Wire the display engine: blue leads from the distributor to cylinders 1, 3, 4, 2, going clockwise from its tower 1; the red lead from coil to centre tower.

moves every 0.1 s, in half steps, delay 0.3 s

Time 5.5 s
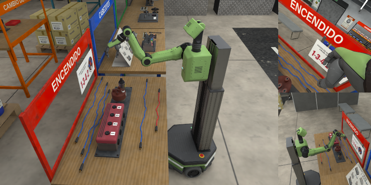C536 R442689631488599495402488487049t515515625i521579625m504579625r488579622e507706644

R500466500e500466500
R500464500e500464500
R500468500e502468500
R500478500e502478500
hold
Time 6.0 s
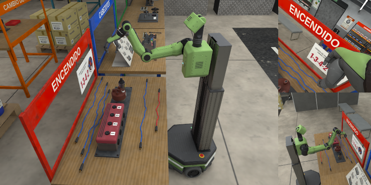C536 R442680631488599495402488487049t515515625i521579625m504579625r488579622e507696644

hold
hold
hold
hold
B500500501
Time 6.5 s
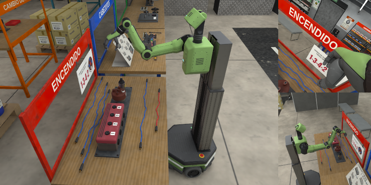C536 R441677631488599495402487487049t515515625i521579625m504579625r488579622e508694644

R500498498 B500500509
B500500521
B500500535
B500500547
R500500496 B500500557
B500500565
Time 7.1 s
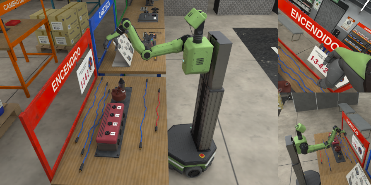C536 R441676624488599494402487483049t515515625i521579625m504579625r488579622e506693638

R502498498500500500500 B500500571
R502498498 B500500575
B500500577
B500500576
B500500571
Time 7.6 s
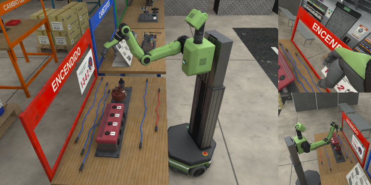C536 R444676584490599491409488461049t515515625i521579625m504579625r488579622e504693612

B500500565
B500500557
B500500548
R500500502 B500500536
B500500523
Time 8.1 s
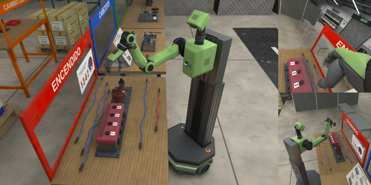C536 R458676541493599489422488438049t515515625i521579625m504579625r488579622e508693585

R498500502 B501500510
R498500504 B507500501
B520500499
B536500499
B548500499
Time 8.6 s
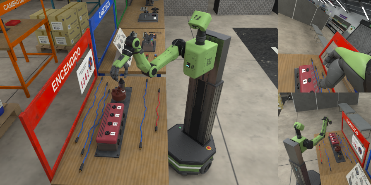C536 R466676527494599489429487431049t515515625i521579625m504579625r488579622e510693576

B555500499
B558500500
B555500500
B547500500
B535500500
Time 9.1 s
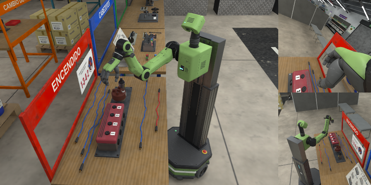C536 R445677510494599489428488431049t515515625i521579625m504579625r488579622e491694561

B520500500
R507494505 B506500498
B499500489
B499500476
R498500502 B500500463
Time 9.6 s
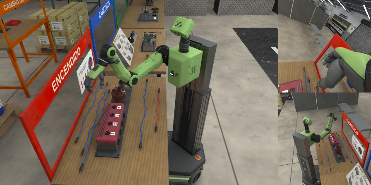C536 R432677500494599489428488431049t515515625i521579625m504579625r488579622e478693550

R492504501 B500500452
R496502502 B500500442
B500500433
B500500428
R500500502 B500500425
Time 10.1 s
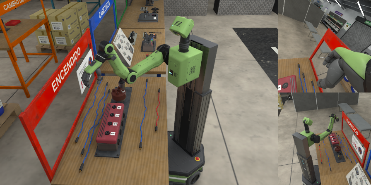C536 R423677519492599490420488441049t515515625i521579625m504579625r488579622e474693566

R498500500500500500500 B500500424
B500500425
B500500428
B500500434
B500500442
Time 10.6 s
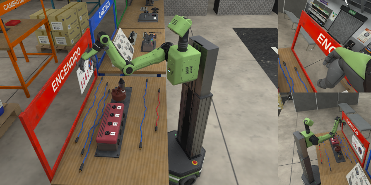C536 R410676569489599492406488467049t515515625i521579625m504579625r488579622e472693596

R500500498 B500500452
B500500463
R500500498 B500500476
R500500498 B500500489
R500500496
